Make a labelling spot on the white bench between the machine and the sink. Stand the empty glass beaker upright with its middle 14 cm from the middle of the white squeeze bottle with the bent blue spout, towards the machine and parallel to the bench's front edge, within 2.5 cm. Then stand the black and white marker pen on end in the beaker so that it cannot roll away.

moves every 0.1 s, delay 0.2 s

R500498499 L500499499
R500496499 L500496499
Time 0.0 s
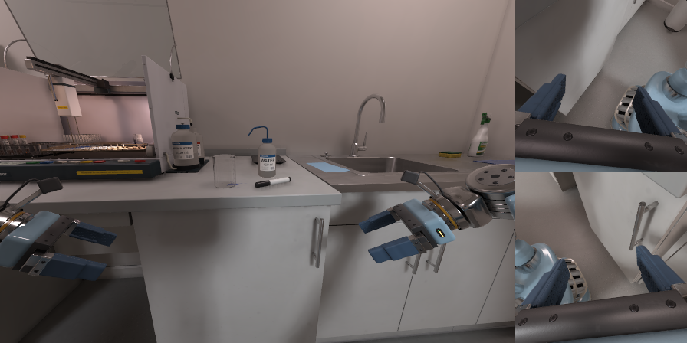C514 R562561337427562527534498594094e587549247 L423561326566564539550501414094e417547234

R500491499e500492500 L500491499e500492500
R500483499e500484500 L500483499e500484500
R500475499e500477500 L500475499e500477500
R500469499e499475502 L500469499e500476502
R500470499e499475502 L500469499e500476502
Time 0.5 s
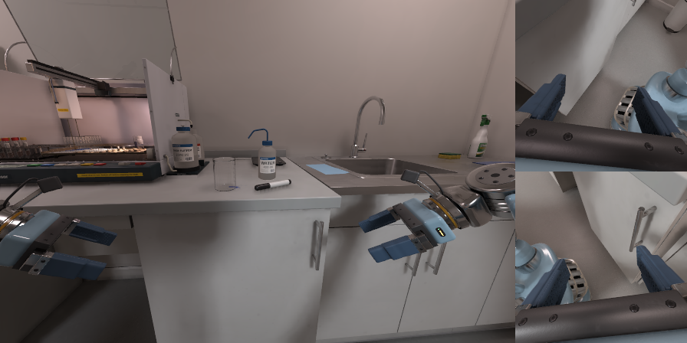C514 R562560337427562527534498594094e587549247 L423561326566564539550501414094e417547234

R500473499e500476501 L500473499e500476501
R500475499e500476500 L500475499e500476500
R500475499e501476500 L500475499e500476500
R500475499e500476500 L500475499e500476500
R500476499e500477500 L500476499e500476500
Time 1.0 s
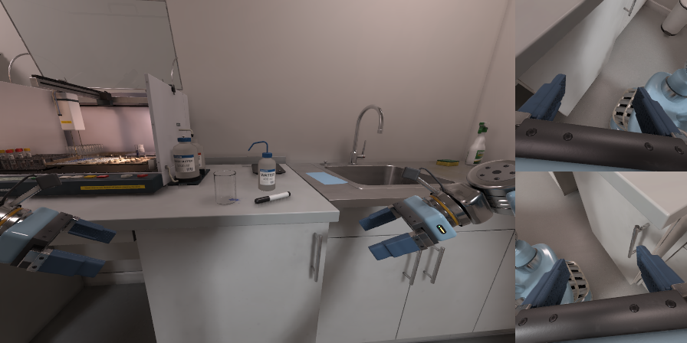C514 R562559337427562527534498594094e587549248 L423559326566564539550501413094e417547234

R500475499e500476500 L500476499e500476500
R500477499e501476499 L500477499e500476499
R500482499e501477497 L500482499e500477497
R500489499e501485498 L500489499e500485498
hold
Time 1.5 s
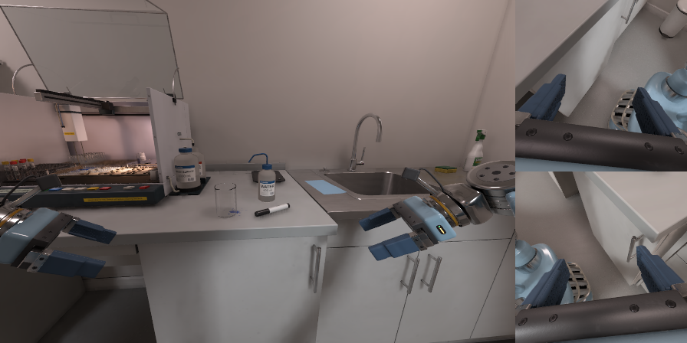C514 R562560337427562527534498594094e587549248 L423561326566564539550501414094e417547234

hold
hold
R500498499
hold
L504496502500498500500
L511491508501495499500
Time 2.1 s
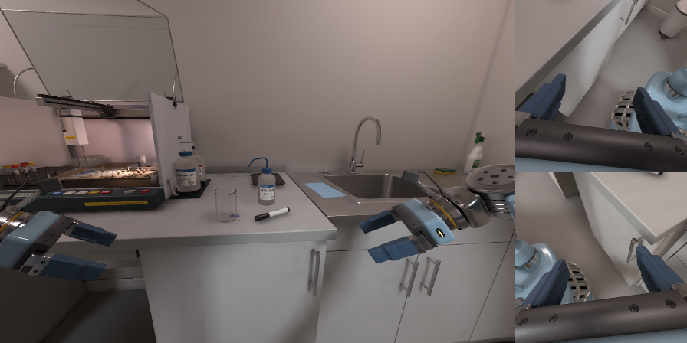C514 R562561337427562527534498594094e587549247 L423561326566564539550501414094e417547234

L520486517501491499500
L527481524501488498500
L534478531501485498500
L539475536502484498500
L543475539502483498500
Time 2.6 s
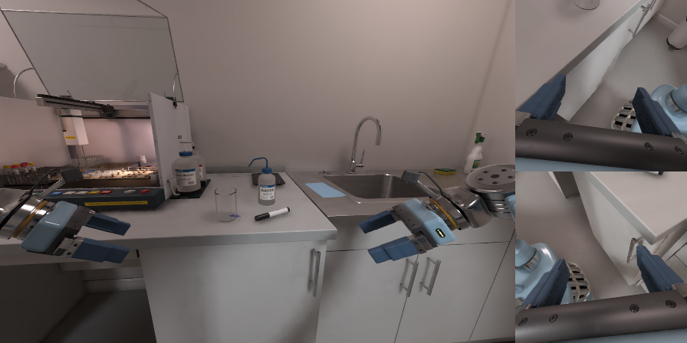C514 R562561337427562527534498594094e587549247 L434555336560562550564500423094e418547234

L544477541503484498500
L544479542503485498500
L544481543503486498500
L541484541502488498500
L537487538502490498500
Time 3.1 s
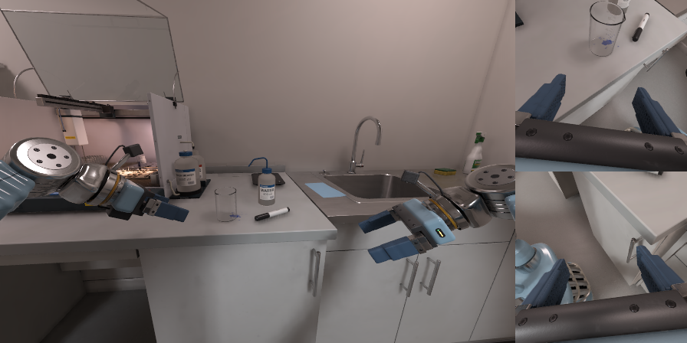C514 R562561337427562527534498594094e587549247 L454546356547559565581500441094e420545244

L531491531502492499500
L524493524502494499500
L516495516
L508497508
hold
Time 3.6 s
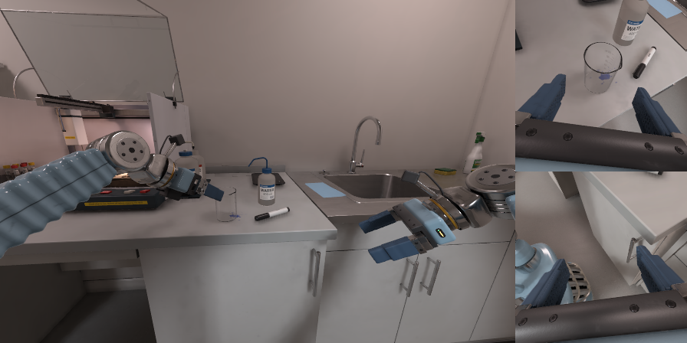C514 R562561337427562527534498594094e587549247 L466543368542557571586500449094e423545257

hold
L499498499
hold
L499499500
L501504504
L504510510
L508517517
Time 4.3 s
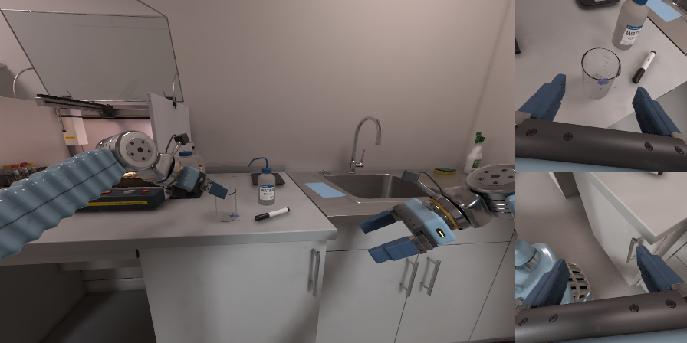C514 R562561337427562527534498594094e587549247 L466543369542557571586500449094e424545258

L511521522500499500500
L513523525
L515523527
L514521524
L512517520
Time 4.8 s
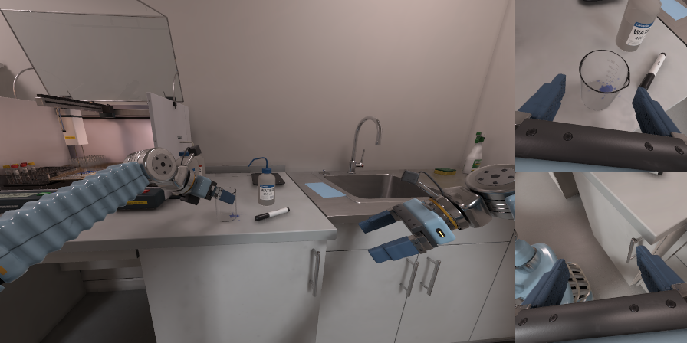C514 R562561337427562527534498594094e587549247 L471553380541557571587500450094e426546266

L509512515
L507507511
L504503506
hold
hold
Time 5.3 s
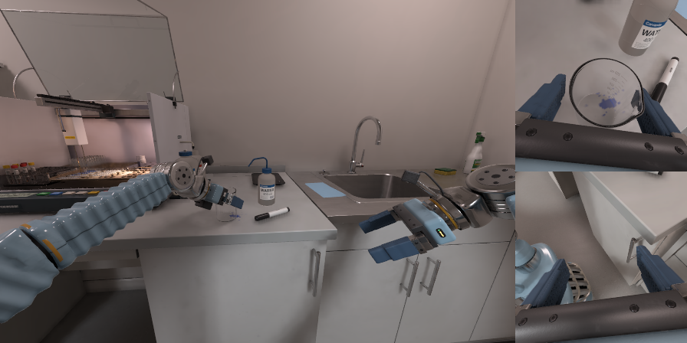C514 R562561337427562527534498594094e587549247 L476559387541557571587500450094e428547272

hold
hold
hold
L499497498
L498497498
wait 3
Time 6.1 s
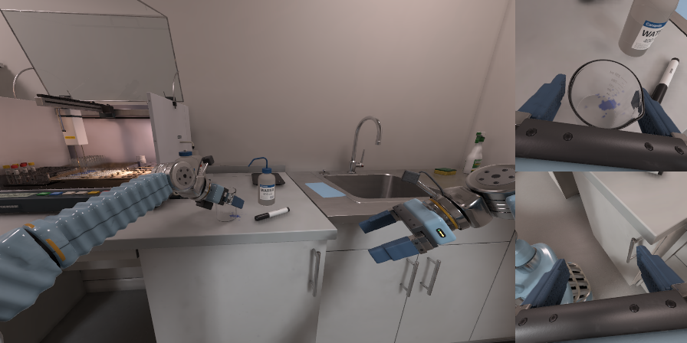C514 R562561337427562527534498594094e587549247 L476559387541557571587500450094e427547272

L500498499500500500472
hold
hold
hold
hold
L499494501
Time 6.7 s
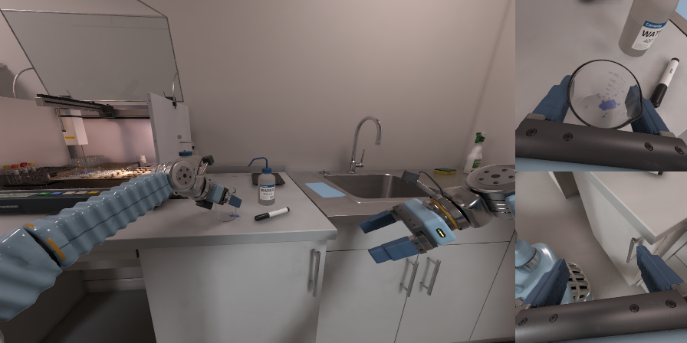C514 R562561337427562527534498594094e587549247 L476559387541557571587500450074e428547272

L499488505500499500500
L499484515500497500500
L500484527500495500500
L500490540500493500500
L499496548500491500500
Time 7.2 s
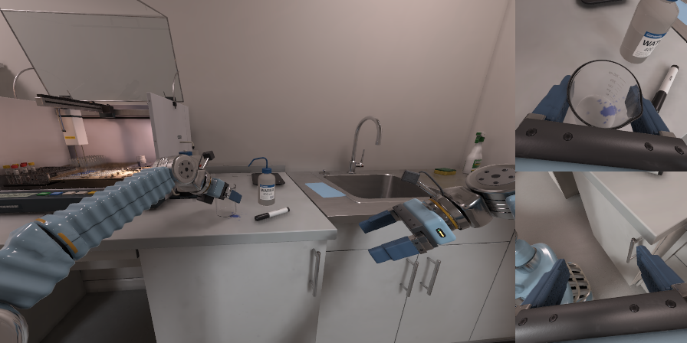C514 R562561337427562527534498594094e587549247 L476554392539558572588500453076e431549278

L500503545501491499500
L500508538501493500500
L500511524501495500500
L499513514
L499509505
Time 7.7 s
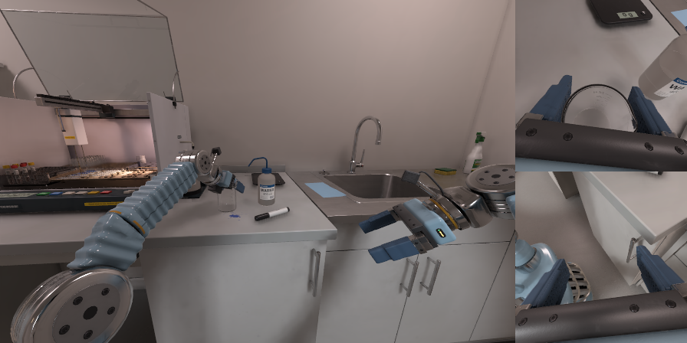C514 R562561337427562527534498594094e587549247 L475556411530558576593500463079e442557296

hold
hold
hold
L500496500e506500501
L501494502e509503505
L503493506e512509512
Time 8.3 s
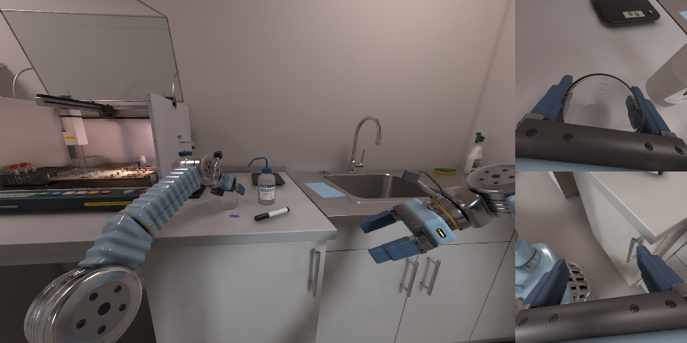C514 R562561337427562527534498594094e587549247 L475559412530558576593500464077e442557296

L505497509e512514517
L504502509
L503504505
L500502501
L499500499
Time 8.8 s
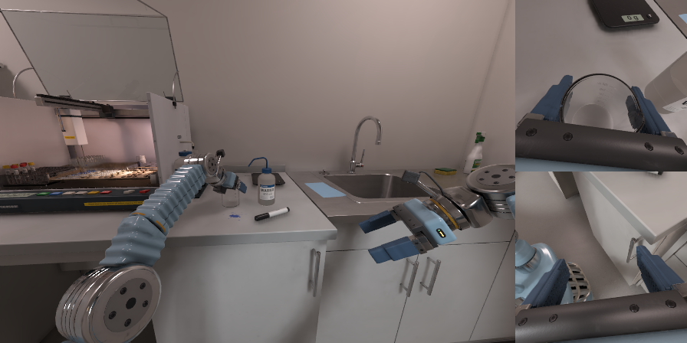C514 R562561337427562527534498594094e587549247 L477558416530558576593500464077e446561301

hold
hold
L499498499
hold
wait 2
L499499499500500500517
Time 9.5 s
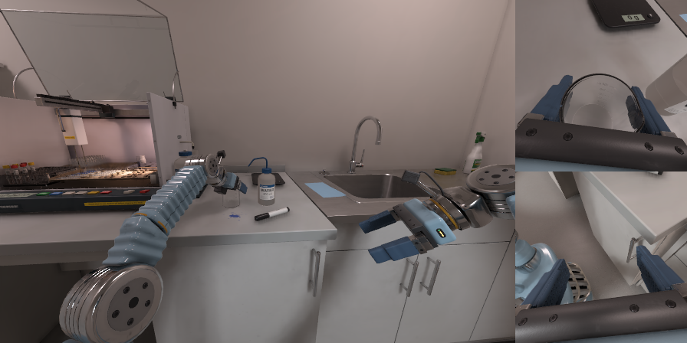C514 R562561337427562527534498594094e587549247 L477558416530558576593500464077e446561301

hold
hold
hold
hold
hold
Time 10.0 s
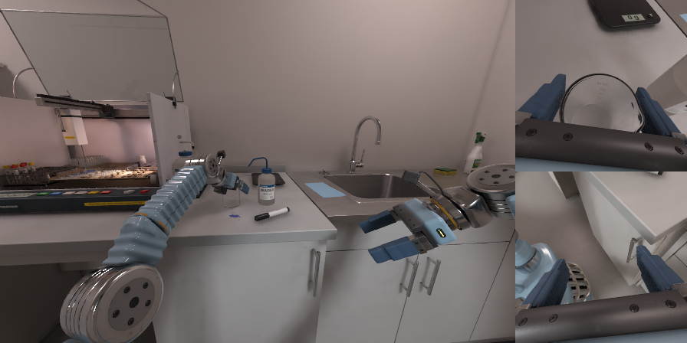C514 R562561337427562527534498594094e587549247 L477559416529558576593500464094e446561301

L499497497
L497494491
L494489484
L490482475
L489477466500502500500
L488472455499505500500
L492474449497509501500
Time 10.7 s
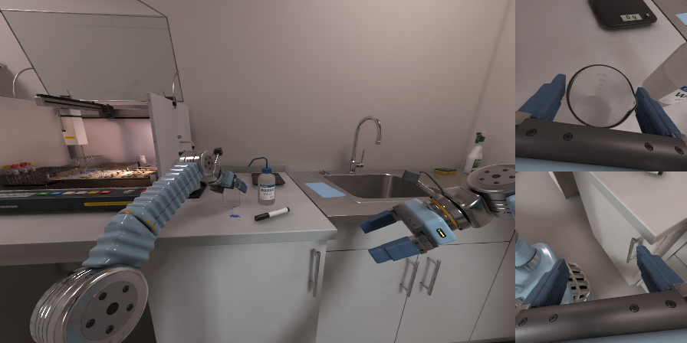C514 R562561337426562527534499594094e587549247 L475553408530558576593500463094e442555293

L497479446496513502500
L505489450494517503500
L512499457494520504500
L518507464493522504500
L524512468494522504500
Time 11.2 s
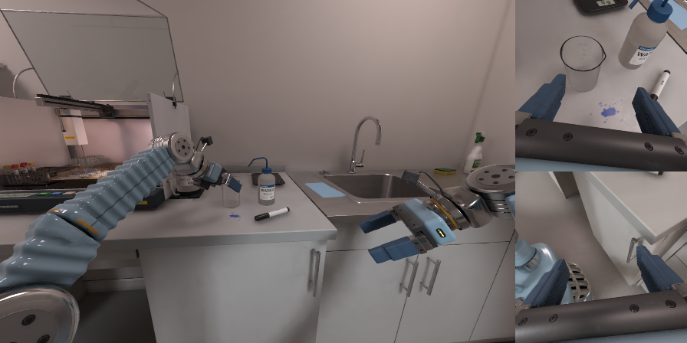C514 R562561337426562527534498594094e587549247 L476546384544564563581501442094e434549280

L527513469494521504500
L529513470495518505500
L527511474496515504500
L524509479498512503500
L517506485498509502500
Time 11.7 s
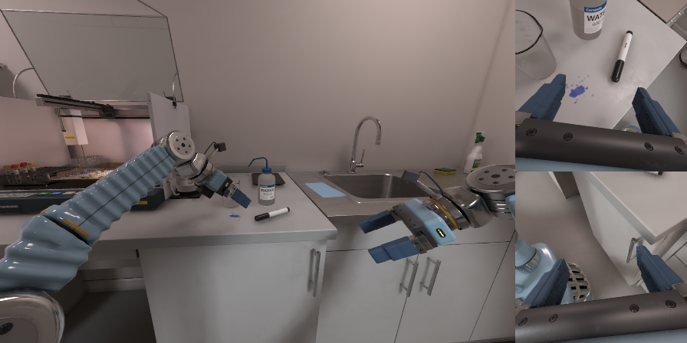C514 R562561337427562527534498594094e587549247 L487552372555571544563500422094e434549279

L509503491
hold
L500499498
hold
L500499499500500500460
L501501502499501502460
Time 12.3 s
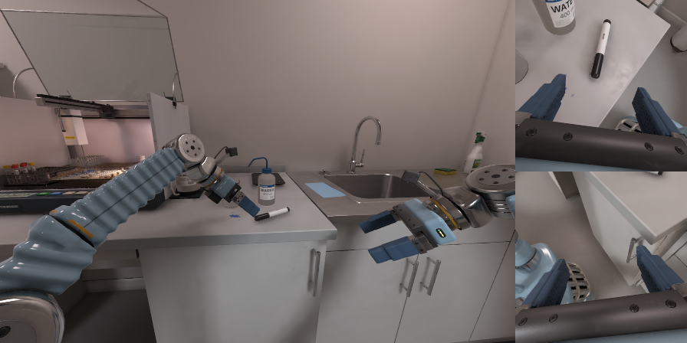C514 R562561337427562527534498594094e587549247 L492554368557573538556500417094e435548279

L504505505497501504460
L509510509496502507472
L512514511495503509500
L514518513494503511500
L515521514493503511500
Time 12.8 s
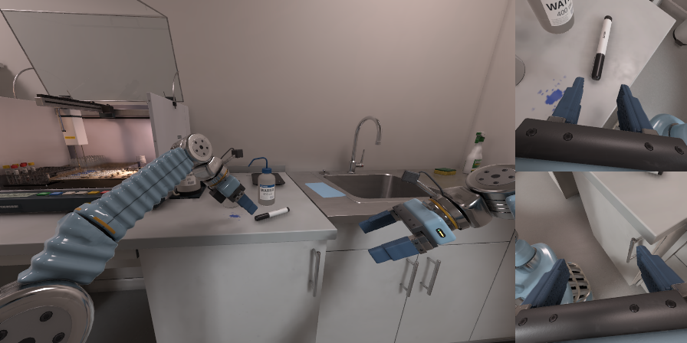C514 R562561337427562527534498594094e587549247 L495558372551580532553500415048e441551286

L514522513494503510500
L512520511496502507500
L509516507498501505500
L506511504
L503506501
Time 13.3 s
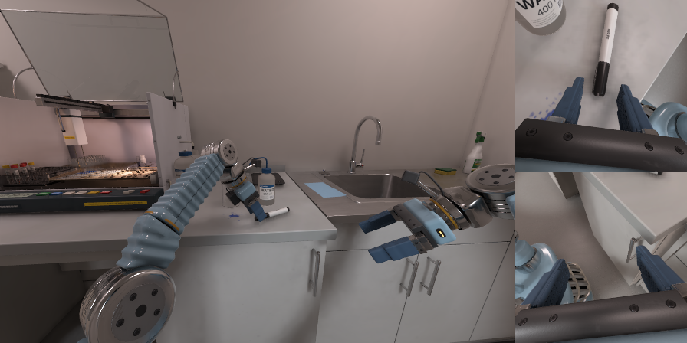C514 R562561337427562527534498594094e587549247 L501568377541588524551500414048e455560300

L501502500500500500500
L499499499
hold
hold
L499498499500500500460
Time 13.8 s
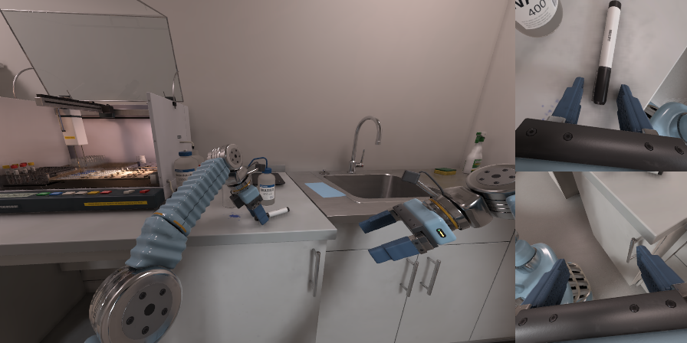C514 R562561337427562527534498594094e587549247 L502569378540588524551500414048e455561300

L499498499500500500460
L499499499500500500461
hold
hold
hold
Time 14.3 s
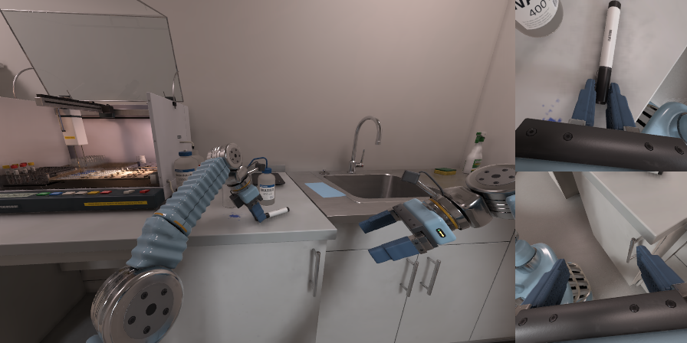C514 R562561337426562527534498594094e587549247 L502569378540588524551500414019e455561300

L499496498501500499500
L498490496503500498500
L495479494508501497500
L492468494516503497500
L489460496524507498500
L487456501532512503500
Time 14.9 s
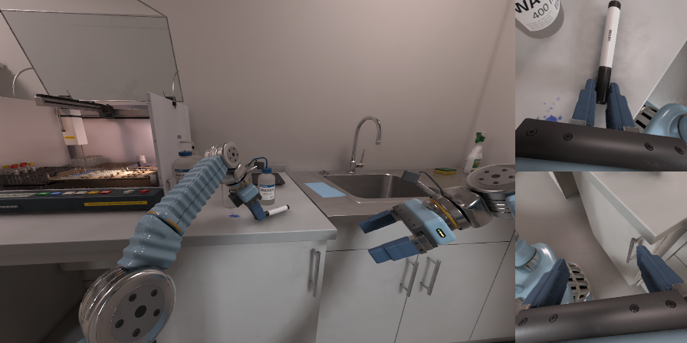C514 R562561337426562527534498594094e587549247 L501565377543586529550504414019e451556295

L485456506536515509500
L485458510538516515500
L485461512537516520500
L485464512536514524500
L486467512534513528500
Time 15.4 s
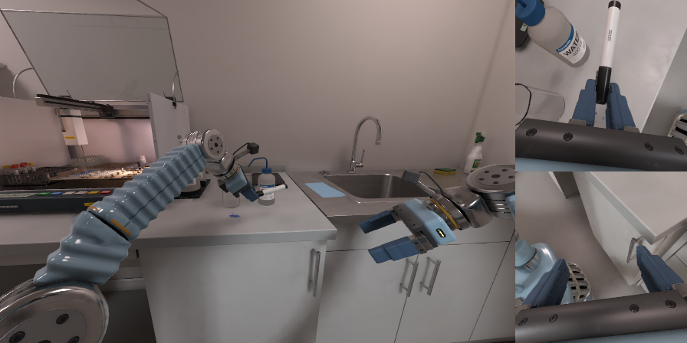C514 R562561337426562527534498594094e587549247 L495546379543567560528553420019e441548281

L486468510532511531500
L487470510529510533500
L488471509527509535500
L489472508524509537500
L490474507522508539500
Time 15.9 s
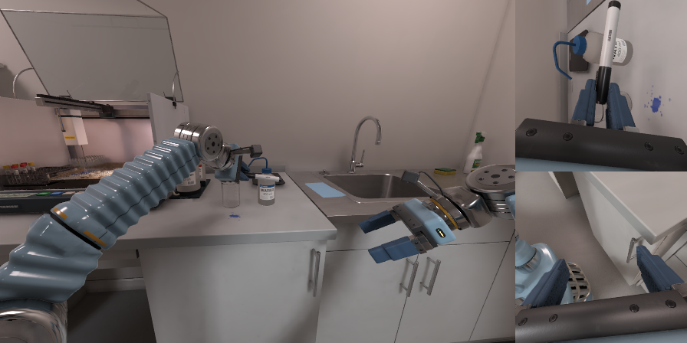C514 R562561337427562527534498594094e587549247 L489532385530548583478588457019e440546276

L491475507520508540500
L491477508518507541500
L489478509516507542500
L486480512514506542500
L482484517512506541500
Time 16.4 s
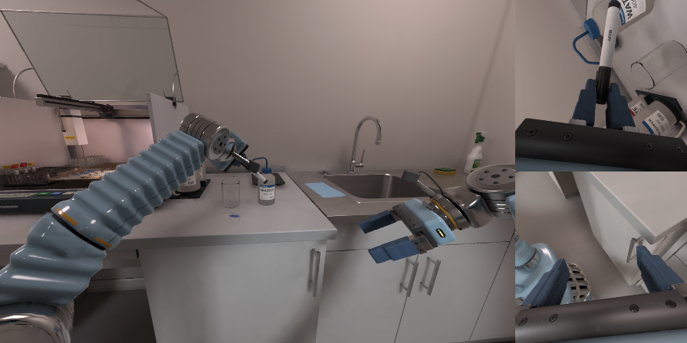C514 R562561337427562527534498594094e587549247 L485521389515533593423563490019e443546277

L478490522509505538500
L476494524507505532500
L477498522504504524500
L482500517503503515500
hold
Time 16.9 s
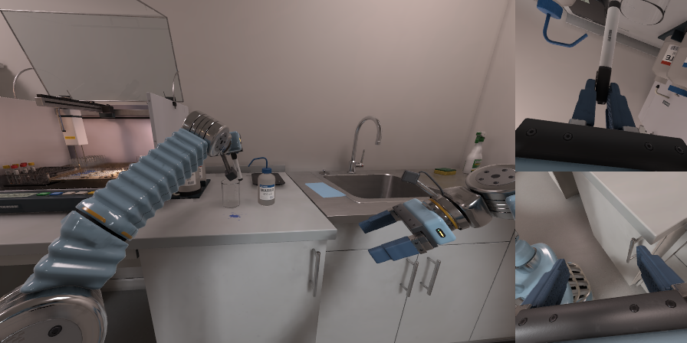C514 R562561337427562527534498594094e587549247 L476516398506525597400509504019e445550284

hold
L499498499
hold
hold
L500507499
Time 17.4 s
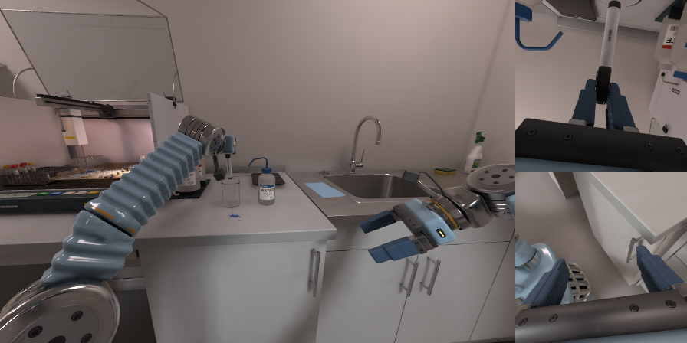C514 R562561337426562527534498594094e587549247 L473516401506524597400500506019e445550286

L500516499e486496492
L499527499
L499533499
L499537499
L499537500
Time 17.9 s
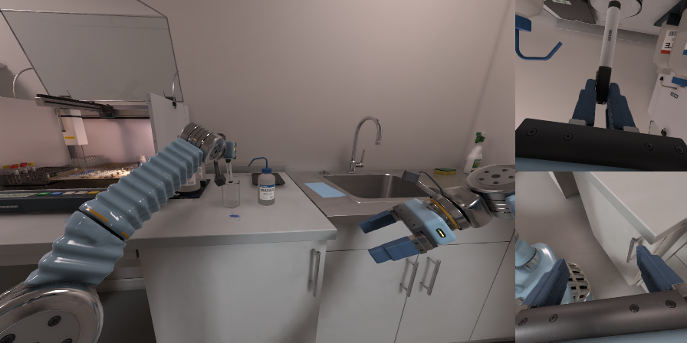C514 R562561337426562527534498594094e587549247 L473525402506524597400500506019e439548281

L499533500
L500527500
L499519499499500500500
L500513499
L499506499
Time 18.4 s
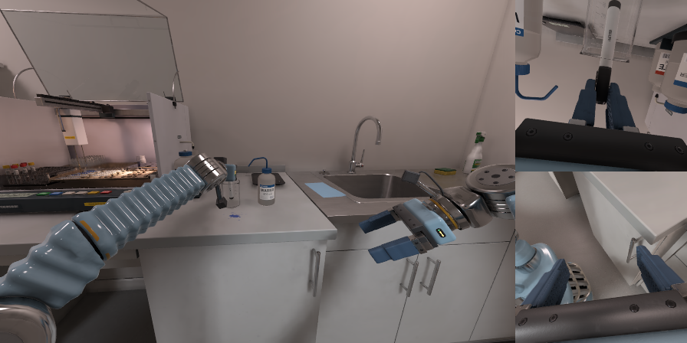C514 R562561337426562527534498594094e587549247 L473539402506524597400500506019e436547276

hold
hold
L499500500499500500533
hold
hold
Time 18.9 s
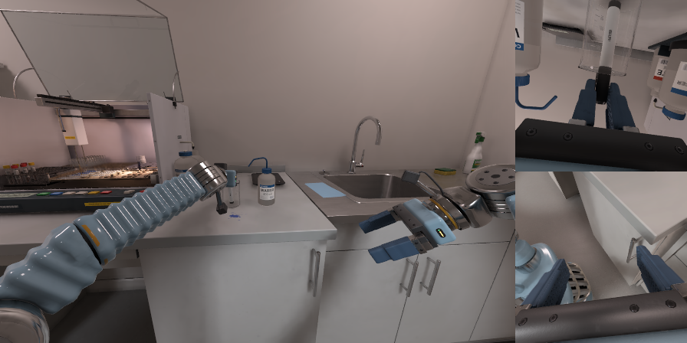C514 R562561337427562527534498594094e587549247 L473541402506524597400500506019e435547276

hold
hold
hold
L500498498
L499497492
L498495484
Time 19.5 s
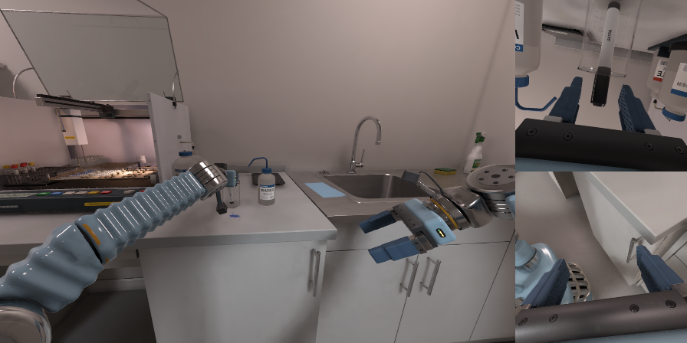C514 R562561337427562527534498594094e587549247 L473542402506525597400500506052e435547276

L496492475
L494491468501501500500
L491489461
L488488455500502499500
L484487453499503499500
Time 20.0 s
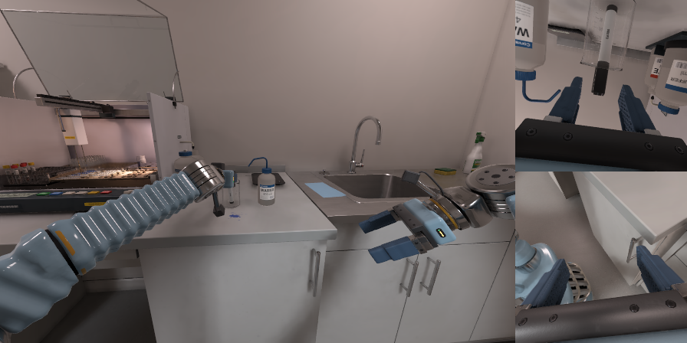C514 R562561337426562527534499594094e587549247 L472540393507524597400500507052e431545265

L481487454499504500500
L479489459500504500500
L481490466500504500500
L484493475500503500500
L487494482499503500500
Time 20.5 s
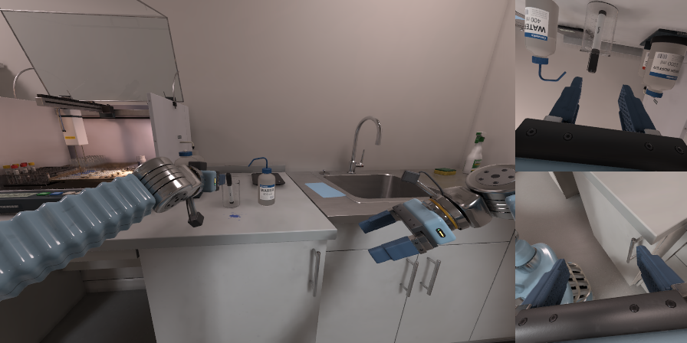C514 R562561337426562527534498594094e587549247 L464535373512524596401500512052e422544247

L492496489
L496497495500501500500
hold
hold
hold
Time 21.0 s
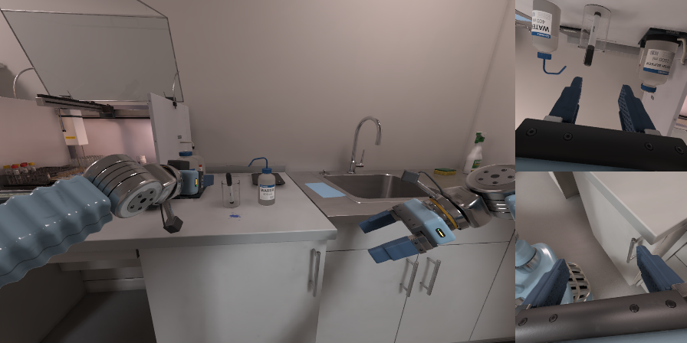C514 R562561337427562527534498594094e587549247 L460533367515524596401500515052e420545242

hold
hold
hold
hold
hold
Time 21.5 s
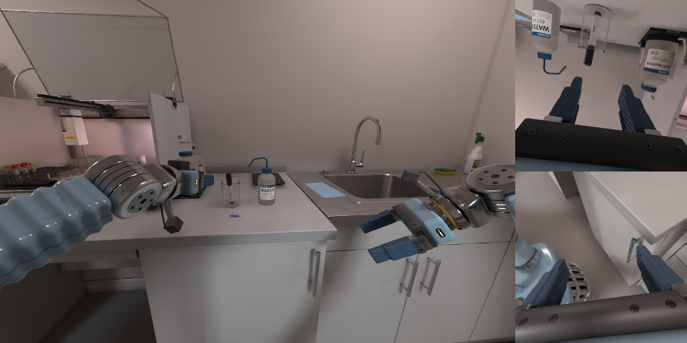C514 R562561337427562527534498594094e587549247 L460533367515524596401500515052e420545242

hold
hold
hold
hold
hold
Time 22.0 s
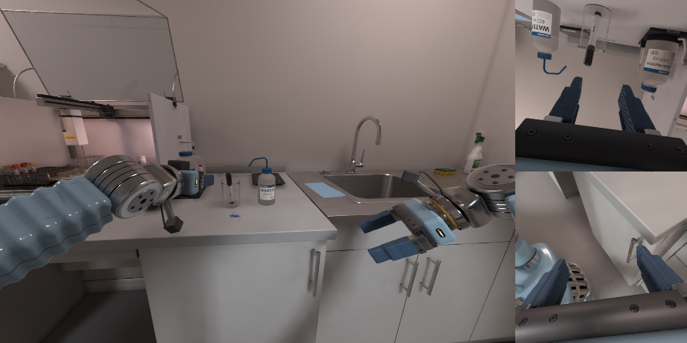C514 R562561337427562527534498594094e587549247 L460533367515524596401500515052e420545242

done
